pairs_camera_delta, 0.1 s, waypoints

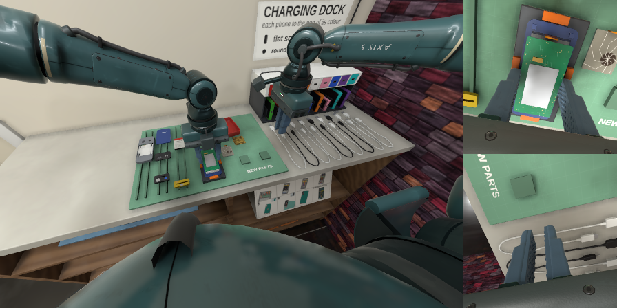R 147 -79 461, 0 67 74, -27 -72 65, 12. L -66 10 467, 0 68 74, 96 -20 18, 43. Base. Head -15 47. Camera 394, 0 -68 -74

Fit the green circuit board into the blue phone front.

R: position x=+0 y=+0 z=+1 | L: position x=+0 y=+5 z=+6 rotation rx=+0.3 ry=+0.3 rz=-0.2 grip=-10 | base forward=+0 left=+0 turn_left=+0.0 | head pan=+0.6 tilt=-0.2
